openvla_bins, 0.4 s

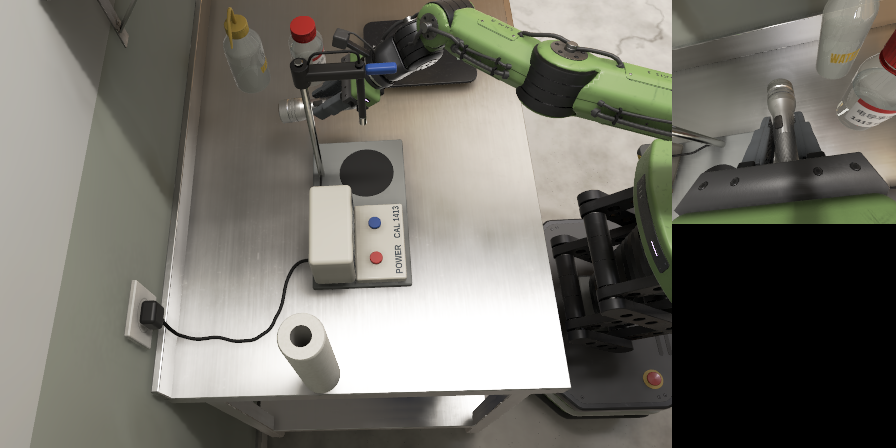R -27 -224 1102, -72 30 62, -1 -91 42, 30. Camera 971, -8 -42 -90

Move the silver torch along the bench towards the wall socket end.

158 132 120 130 130 143 3
